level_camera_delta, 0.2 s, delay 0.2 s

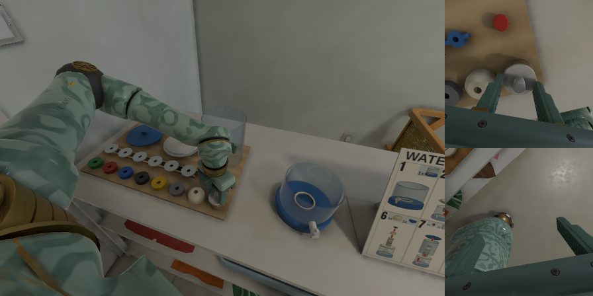R 435 593 -142, 0 100 0, 72 0 -69, 110. L -19 485 320, 0 100 0, 64 0 -77, 45. Base. Head 36 42. Camera 1329, 0 67 74, 100 0 0

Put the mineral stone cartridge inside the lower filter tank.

R500500500 L500501500500500500460 E500500
